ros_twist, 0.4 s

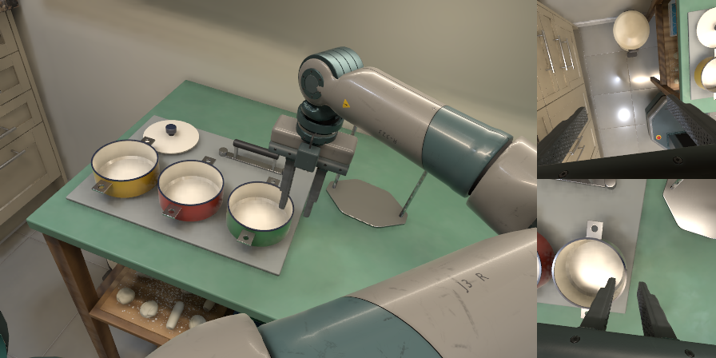R 557 -284 94, 0 0 -100, 0 -100 0, 36. L 587 403 330, 0 0 -100, 0 -100 0, 128. Base. Camera 82 -320 584, 72 15 -68, 31 -94 13

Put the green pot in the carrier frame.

right_twist: {linear: {x: 0.003, y: 0.004, z: -0.059}, angular: {x: 0.00, y: 0.00, z: 0.00}}
right_gripper: {position: 0.036}
left_twist: {linear: {x: 0.000, y: 0.000, z: 0.000}, angular: {x: 0.00, y: 0.00, z: 0.00}}
left_gripper: {position: 0.128}
cmd_vel: {linear: {x: 0.000, y: 0.000}, angular: {z: 0.000}}
